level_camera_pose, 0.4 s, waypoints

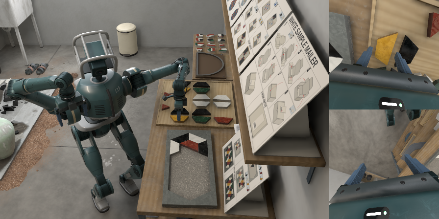R -447 970 1193, 0 100 0, 82 0 57, 110. L 54 1237 1537, 0 100 0, 9 0 100, 63. Base. Camera 2130, -2 61 79, 100 3 0
R388742548500600500582500557110 L513809634500600500509500600063 B500500500

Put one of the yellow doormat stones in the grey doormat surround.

L513815634
